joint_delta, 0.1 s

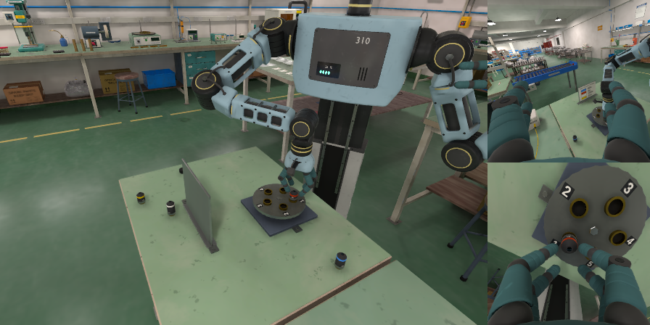R joints 59 30 -98 121 -121 85 3, 265 -47 85, -8 0 -100, 2 -100 0, 28, tips 19 -22 131, 19 22 131, -19 22 131, -19 -21 131. L joints -1 22 61 135 -57 99 -128, 309 290 476, 49 -87 -7, -87 -48 -16, 112, tips 19 66 131, 19 -66 131, -19 -66 131, -19 66 131. Torso joints 794. Base. Camera 975 134 596, -76 -40 -51, -47 88 2

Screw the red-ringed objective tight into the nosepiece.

R559491448500524487182500t500501500i500499500m500500500r500500500 B500500500
